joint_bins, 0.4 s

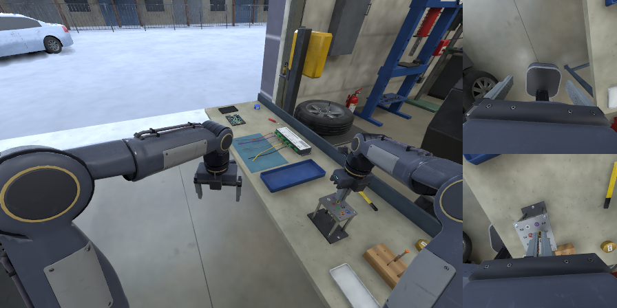R joints 5 28 -6 78 -18 71 -18, 515 -344 159, 0 0 -100, 23 -97 0, 5. L joints -25 25 3 91 -19 75 34, 438 80 216, 0 0 -100, 0 -100 0, 110. Torso joints 479. Base. Camera 59 7 685, 78 7 -62, 9 -100 0

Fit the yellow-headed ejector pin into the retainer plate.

129 131 128 133 128 120 129 46 128 128 128 128 128 128 128 255 128 128 128 128
